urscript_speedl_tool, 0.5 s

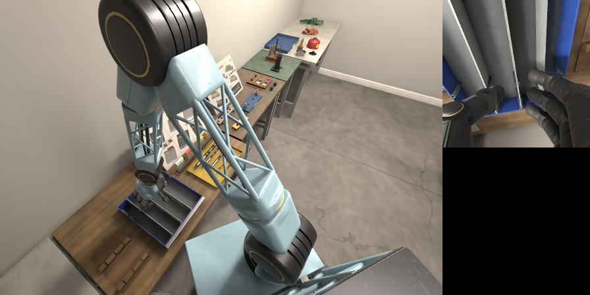R -323 811 372, -27 96 6, -68 -14 -72, 34, tips 0 -30 176, 30 27 178, 0 27 178, -30 27 178. Camera 942, 0 78 63, 100 0 0

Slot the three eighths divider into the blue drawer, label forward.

speedl(in_tool([-0.080, -0.223, -0.015, 0.14, 0.04, 0.74]), a=5)
rq_move(198)
set_thumb([0.000, 0.000, 0.000])
set_index([0.000, 0.000, 0.000])
set_middle([0.000, 0.000, 0.000])
set_ring([0.000, 0.000, 0.000])
